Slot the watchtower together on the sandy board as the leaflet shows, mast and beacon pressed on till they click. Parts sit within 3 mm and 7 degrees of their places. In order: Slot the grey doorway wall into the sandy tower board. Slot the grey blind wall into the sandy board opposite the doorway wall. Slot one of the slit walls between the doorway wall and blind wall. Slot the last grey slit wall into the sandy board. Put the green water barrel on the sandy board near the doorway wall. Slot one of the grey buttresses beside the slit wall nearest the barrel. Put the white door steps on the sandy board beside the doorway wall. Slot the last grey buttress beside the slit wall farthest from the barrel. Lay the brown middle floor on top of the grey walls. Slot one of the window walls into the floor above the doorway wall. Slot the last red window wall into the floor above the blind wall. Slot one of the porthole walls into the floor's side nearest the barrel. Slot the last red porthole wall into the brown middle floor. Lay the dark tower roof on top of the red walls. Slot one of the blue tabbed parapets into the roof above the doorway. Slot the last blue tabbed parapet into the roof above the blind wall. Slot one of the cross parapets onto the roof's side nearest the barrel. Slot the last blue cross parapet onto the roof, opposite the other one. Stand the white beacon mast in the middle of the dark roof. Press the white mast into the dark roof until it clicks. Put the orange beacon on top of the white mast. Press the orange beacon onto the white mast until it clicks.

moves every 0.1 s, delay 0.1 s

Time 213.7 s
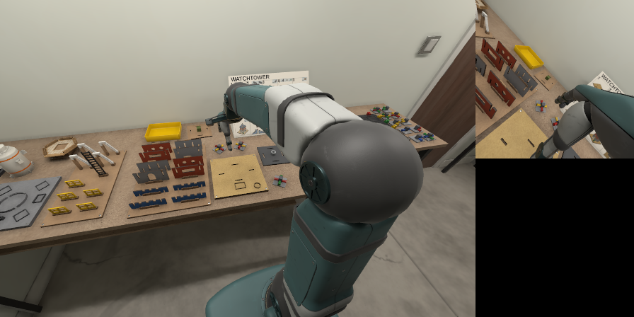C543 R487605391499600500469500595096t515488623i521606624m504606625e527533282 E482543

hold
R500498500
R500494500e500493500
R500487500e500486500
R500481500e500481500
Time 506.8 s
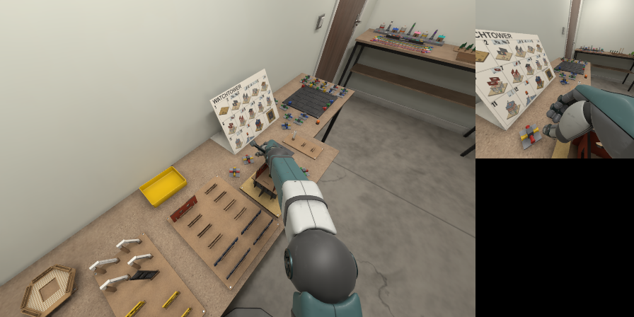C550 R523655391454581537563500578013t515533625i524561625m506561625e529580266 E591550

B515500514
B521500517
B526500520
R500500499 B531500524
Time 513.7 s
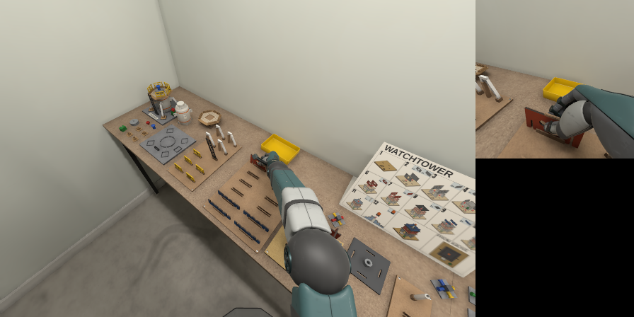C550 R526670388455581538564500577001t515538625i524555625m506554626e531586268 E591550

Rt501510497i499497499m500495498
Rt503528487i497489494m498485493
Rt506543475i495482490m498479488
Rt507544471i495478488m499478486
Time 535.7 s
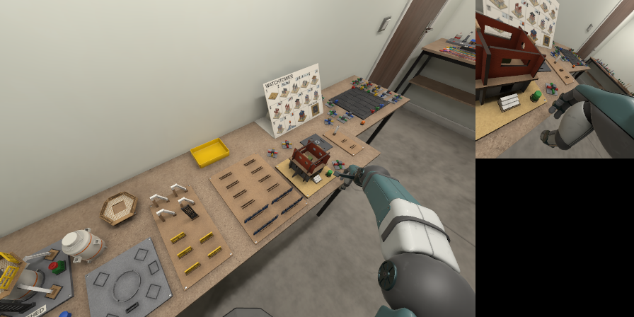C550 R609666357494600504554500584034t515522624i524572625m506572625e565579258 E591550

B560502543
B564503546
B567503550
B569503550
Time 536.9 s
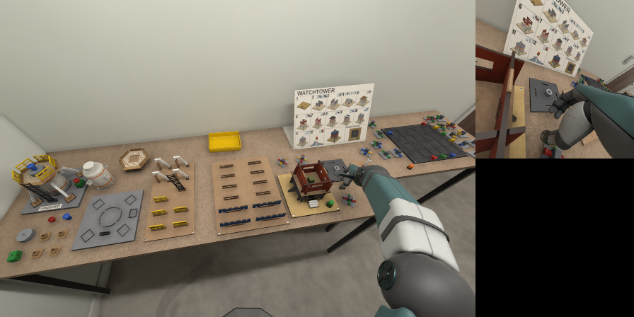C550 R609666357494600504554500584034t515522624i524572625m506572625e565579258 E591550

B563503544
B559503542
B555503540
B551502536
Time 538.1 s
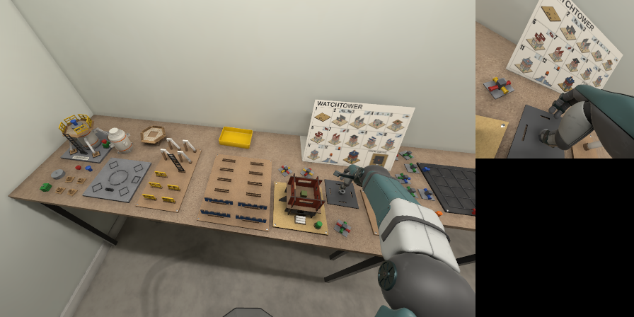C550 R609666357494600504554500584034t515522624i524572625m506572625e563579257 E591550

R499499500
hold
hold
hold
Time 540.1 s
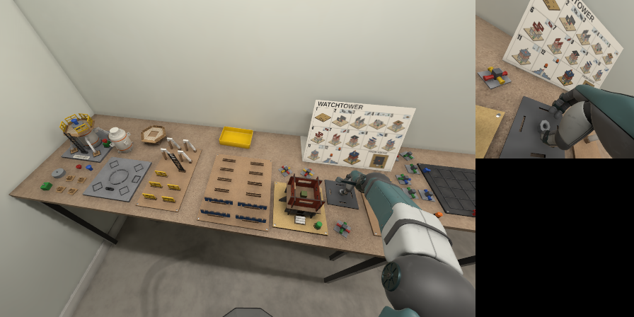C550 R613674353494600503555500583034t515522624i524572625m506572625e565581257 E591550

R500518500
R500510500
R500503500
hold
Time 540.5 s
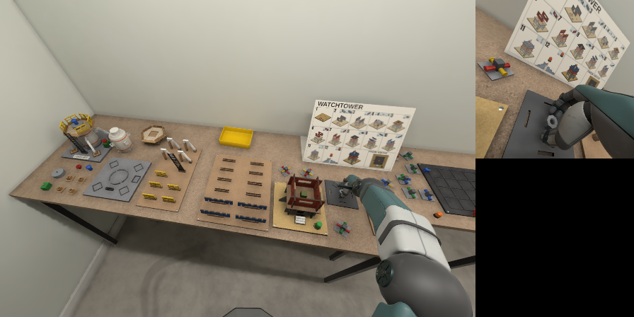C550 R613679354495600504555500583034t515522624i524572625m506572625e566584258 E591550

Rt500504500i500496500m500495500
hold
Rt500504500i500496500m500495500
Rt500504500i500496500m500495500
Ri500496500m500495500
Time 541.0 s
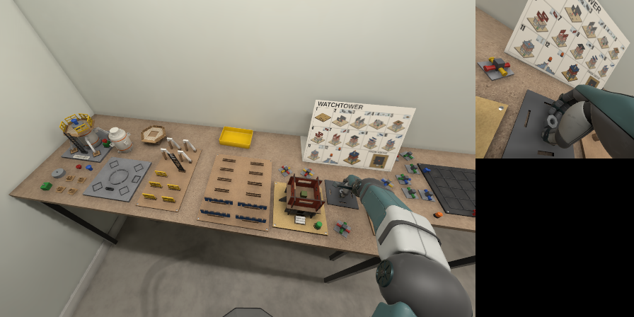C550 R613679354495600504555500583027t515526624i524568625m506567625e566584258 E591550

Rt500503500i500496500m500495500
Rt500503500i500496500m500495500
Rt500501500i500496500m500500499
Rt500499500i500496500
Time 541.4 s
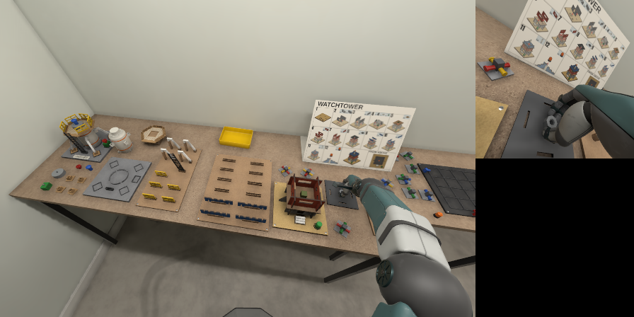C550 R613679354495600504555500583019t515528624i524563625m506562626e566584258 E591550

Ri500495500m500501500
Rt500505499i500499499m500497499
Rt501512497i499498498m500494498
Rt502515496i499497498m500493498
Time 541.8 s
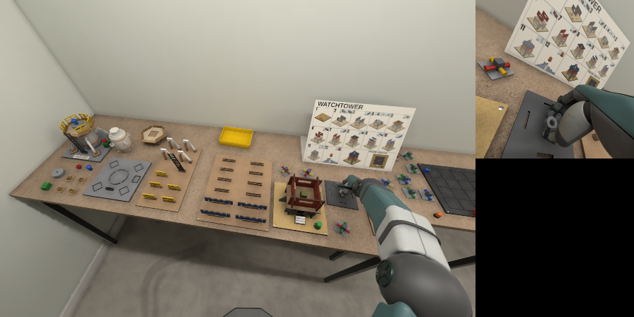C550 R613679353495600503555500583018t515528624i524560625m506562625e566584258 E591550

Rt501511497m500495498
Rt501511497i499495499m500494498
hold
hold
R500490499
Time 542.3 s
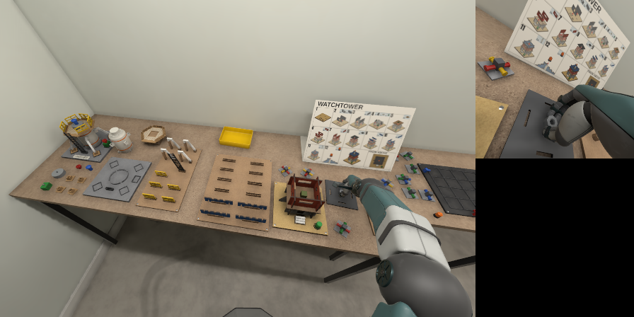C550 R613679353495600503555500583016t515530624i524561625m507562625e566584258 E591550

R500478499
R500464500
R499455500
R493451496t501513496m499492497
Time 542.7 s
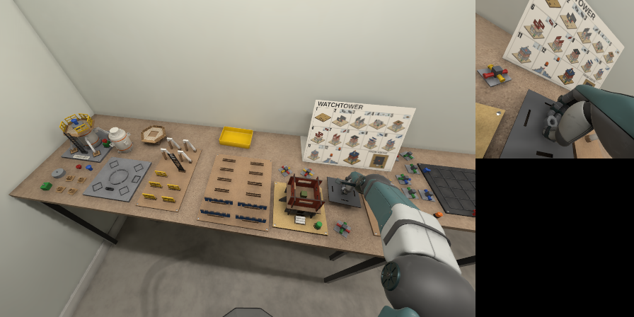C550 R613668353495600504555500583016t515530624i524561625m507562625e564577255 E591550

R486453491500499500500t501515496i499494498
R477459486500498500500t501517495i499493498m499491497
R469465482500497500500
R465468480499496500500t501516495m500491496
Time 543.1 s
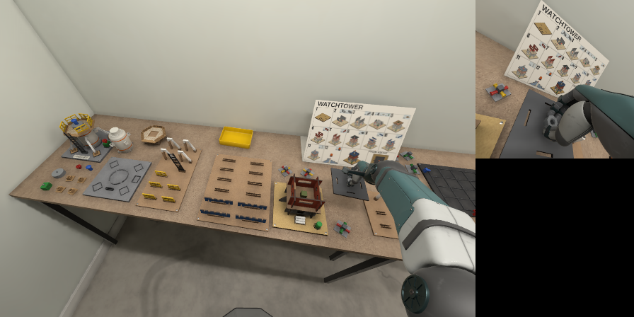C550 R605649349495600504554499584015t516531624i524561625m506562625e557561246 E591550

R467470480499497500500
R474476484499497501500
R482484490
R491493496
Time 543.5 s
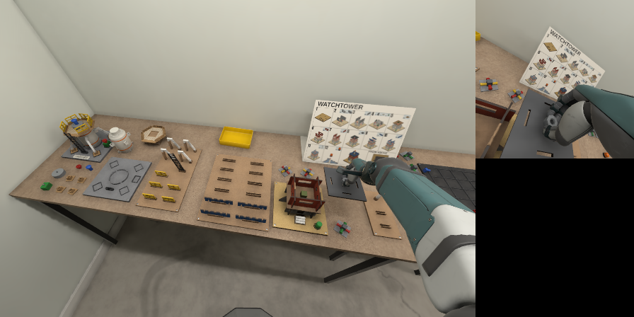C550 R593638341494600503550500587015t516531624i524561625m506561625e551550238 E591550

R497498499
hold
hold
hold
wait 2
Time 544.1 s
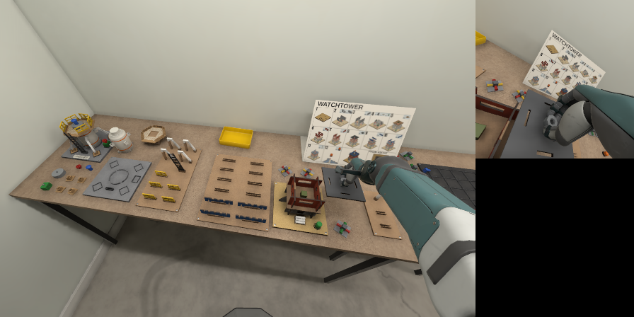C550 R592637341494600503549501587015t516531624i524561625m506561625e550550238 E591550

R500500500
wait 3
B496500500
Rt500515495 B484500500
R499499500 B469500500
B455500502
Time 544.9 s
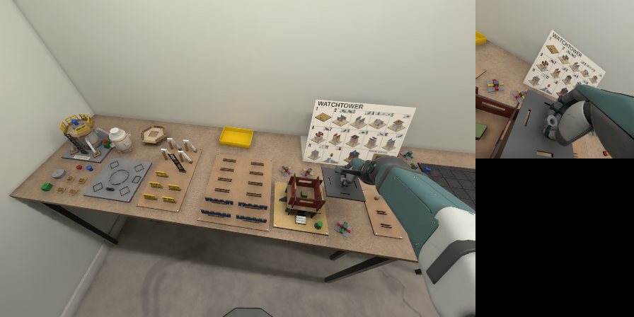C550 R591637341493600503549501587015t515531624i524561625m506561625e547550238 E591550

B448500503
B448500502
B454500502
B465500501
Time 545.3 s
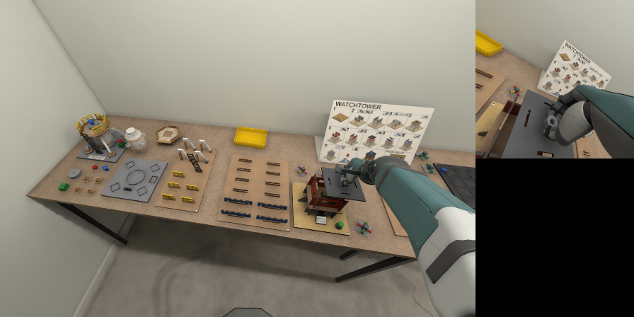C550 R592637341494600503549501587015t515531624i524561625m506561625e549550238 E591550

B480500501
hold
hold
hold
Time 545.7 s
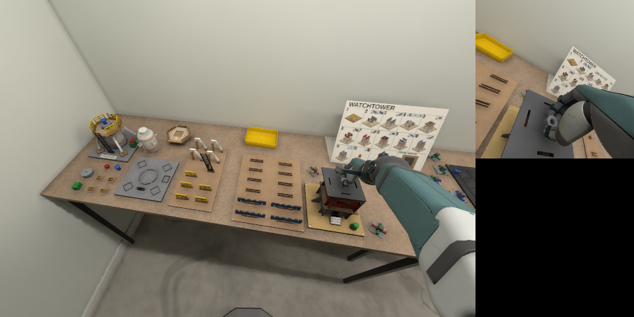C550 R592637341494600503549501587015t515531624i524561625m506561625e551550238 E591550

hold
hold
hold
hold
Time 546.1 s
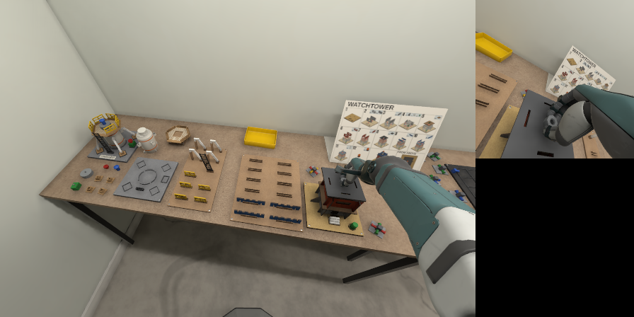C550 R592637341494600503549501587015t515531624i524561625m506561625e550550238 E591550

hold
hold
R508504499501500498500
R515508498502500497500
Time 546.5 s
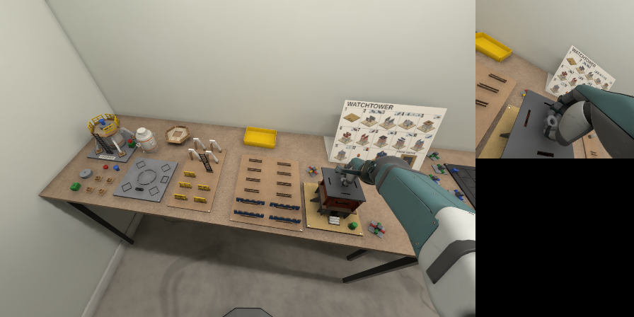C550 R593637341495600503549500587015t515531624i524561625m506561625e551550238 E591550

R511511498502500498500
R504510499
R501506500
hold
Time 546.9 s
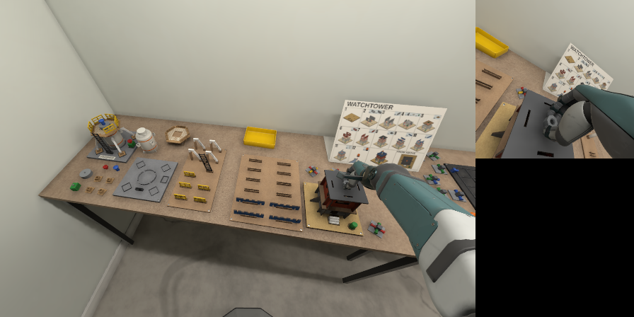C550 R596641340497600505549497587015t515531624i524561625m506561625e552552239 E591550

hold
R500500499500500500500
hold
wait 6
R500500499500501501500
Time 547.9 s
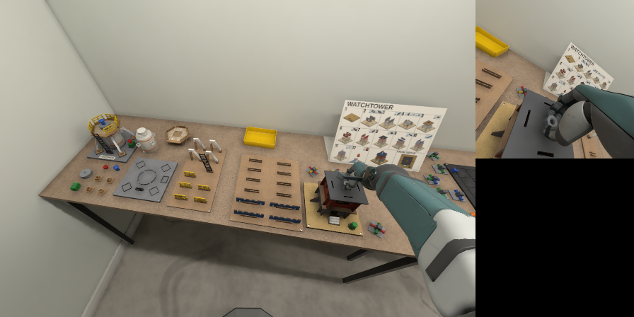C550 R596642340497600505549497587015t515531624i524561625m506561625e552552239 E591550

R500501499501502501500
R500502500
R500503500
R500503500
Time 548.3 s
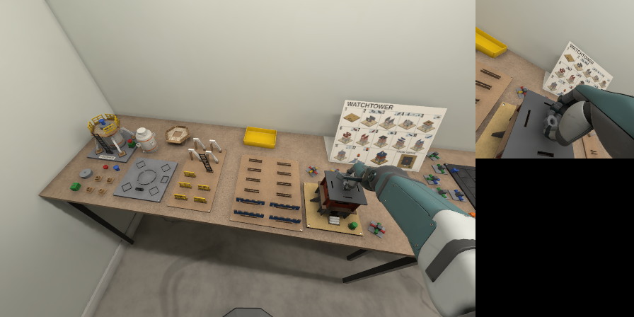C550 R596642340496600506551497586015t515531624i524561625m506561625e552552239 E591550

R500503500
R500503500
R500503499
hold
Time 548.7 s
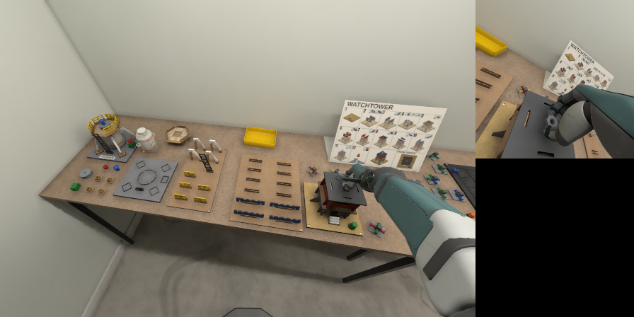C550 R596644340496600506551497586015t515531624i524561625m506561625e553552240 E591550

R500500500
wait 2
R500501500t500516495i498492497m500490495
R500503500t500517495i498491497m500489495
R500504500
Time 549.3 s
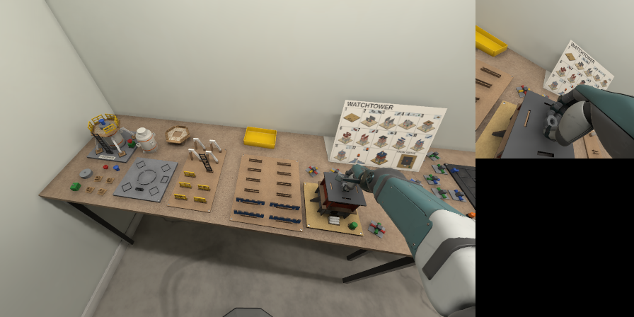C550 R596645340496600506551497586015t515531624i524561625m506561625e553553240 E591550

R500506500
hold
hold
R500504499
R500502499t500513496i499494498m499492497
